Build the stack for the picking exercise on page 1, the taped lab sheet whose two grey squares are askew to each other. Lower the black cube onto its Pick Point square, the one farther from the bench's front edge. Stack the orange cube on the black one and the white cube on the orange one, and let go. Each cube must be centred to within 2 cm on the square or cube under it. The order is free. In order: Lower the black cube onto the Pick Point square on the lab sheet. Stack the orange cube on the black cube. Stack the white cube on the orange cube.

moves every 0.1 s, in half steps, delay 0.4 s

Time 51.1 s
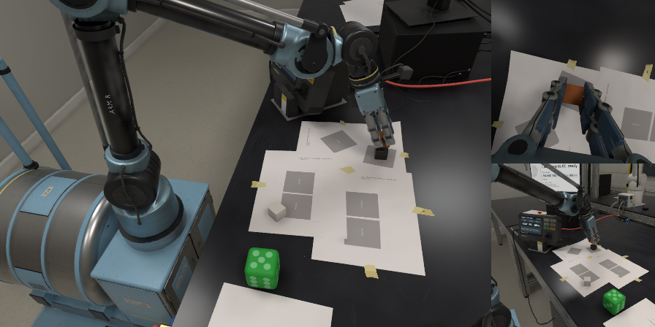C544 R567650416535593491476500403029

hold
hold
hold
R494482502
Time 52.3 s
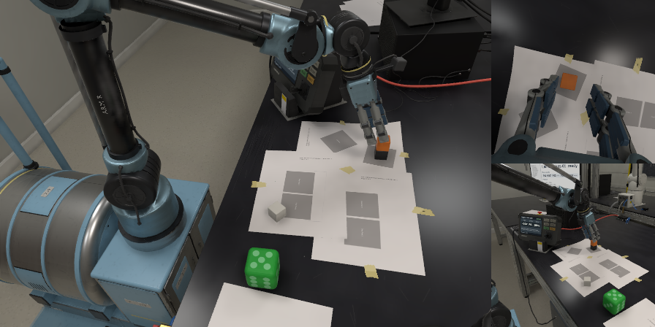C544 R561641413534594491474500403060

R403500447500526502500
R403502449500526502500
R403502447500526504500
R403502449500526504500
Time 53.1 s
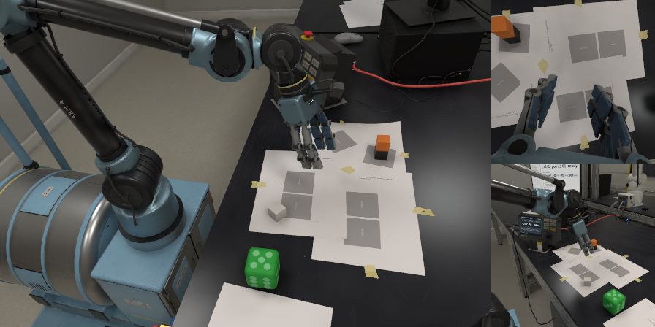C544 R521640393527595482442502419061

R432518458500520502500
R456520470498516502500
R477518481498510502500
hold
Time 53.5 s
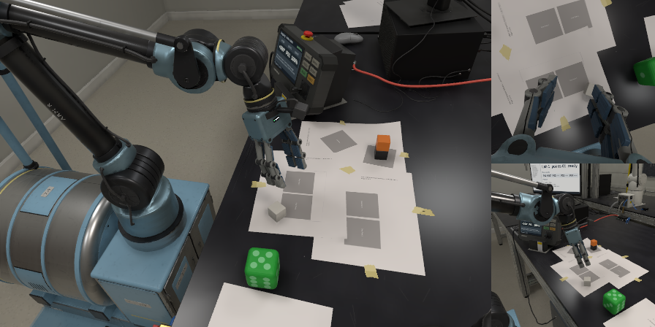C544 R502642382522595478428501430061

R496502498
R498498500
hold
R498500500500502500500
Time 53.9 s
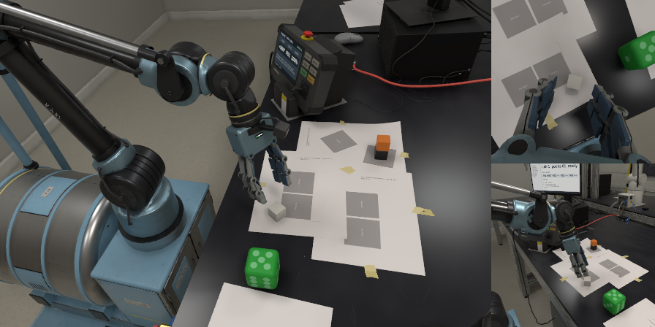C544 R494646377520595476422501438061

R502516496500504500500
R506534492500504500500
R509548487500504500500
R509552485500504500500
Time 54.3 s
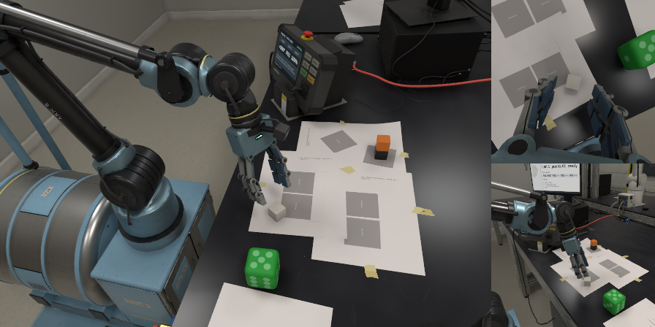C544 R494646377519595476422500438061

R507542488
R504526494500502500500
R500510498
hold
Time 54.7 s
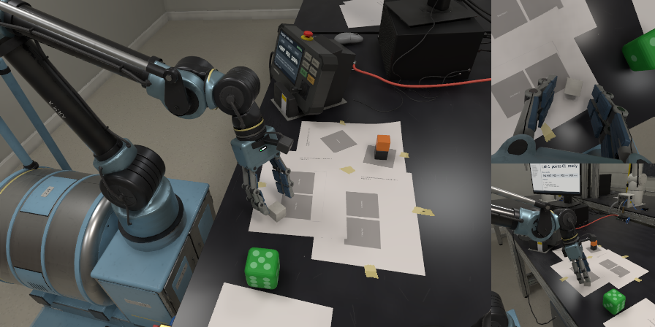C544 R496654375518595476420500440061

hold
R498496500500500500460
R498498500500500500460
R498498500500500500460
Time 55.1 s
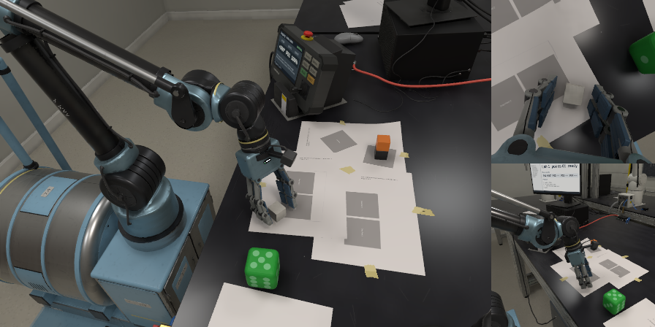C544 R497660373518595475419500441061

R498498500500500500460
R498496500500500500490
R498496500500500500490
R498496500500500500490
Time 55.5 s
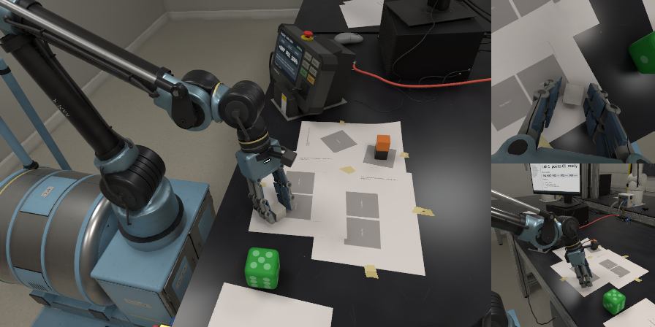C544 R497660373518595475419500441034

hold
hold
R498498502
hold
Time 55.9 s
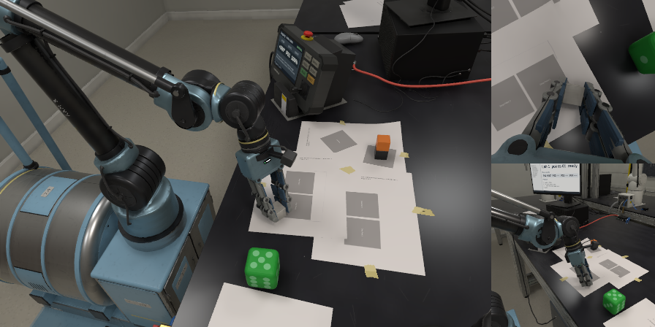C544 R497660373518595475419500441029

hold
hold
R498478500
R498454500
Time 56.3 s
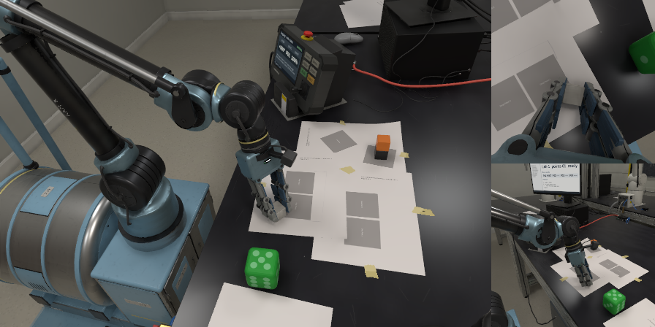C544 R497660373518595475419500441029

R502426504500496500500
R511406509500490498500
R533404522500482498500
R558418537500478498500
